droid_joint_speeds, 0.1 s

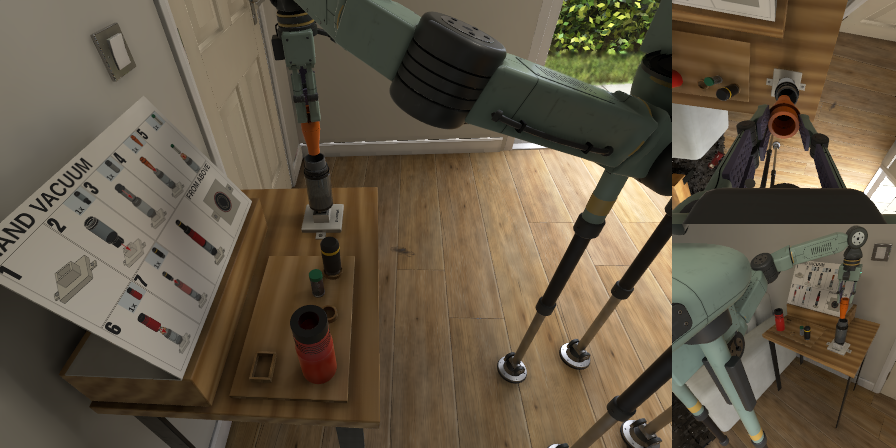R joints -3 113 84 75 69 102 113, 679 -346 307, 0 0 -100, -14 -99 0, 36. Torso joints 607. Base. Camera 742 353 618, -10 -74 -67, -98 20 -8

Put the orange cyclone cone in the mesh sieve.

[0.04, -0.01, 0.02, -0.05, 0.01, 0.00, 0.01, 0.72, 0.000, 0.000, 0.000, 0.00]
